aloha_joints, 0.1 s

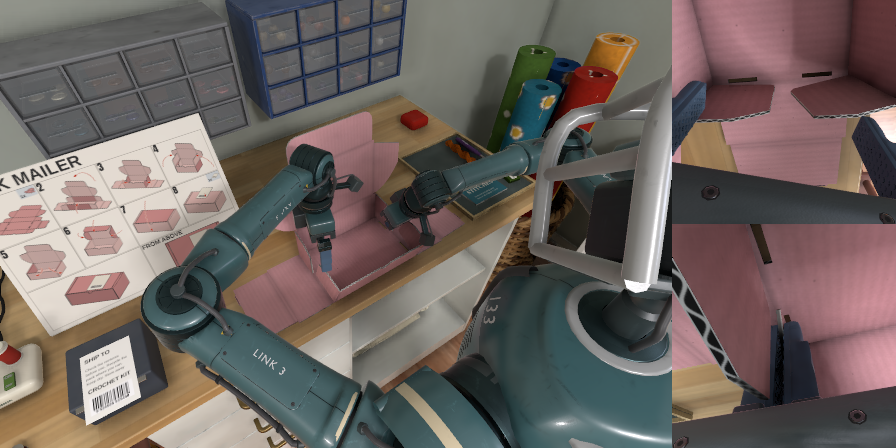R joints 85 36 -92 114 -123 82 -98, 488 -104 39, 47 0 -88, 0 100 1, 3. L joints 102 31 -95 95 -79 91 -44, 470 110 118, 0 1 -100, -95 30 0, 108. Torso joints 426. Base. Camera 29 325 706, 59 -34 -73, -54 -84 -4
[1.785, 0.534, -1.662, 1.655, -1.386, 1.581, -0.763, 0.98, 1.487, 0.626, -1.612, 1.993, -2.155, 1.424, -1.714, 0.03, 0.426, 0.000, 0.000, 0.000]

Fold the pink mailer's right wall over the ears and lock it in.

[1.778, 0.565, -1.681, 1.638, -1.397, 1.568, -0.551, 0.98, 1.484, 0.626, -1.613, 1.988, -2.153, 1.417, -1.719, 0.04, 0.426, 0.000, 0.000, 0.000]
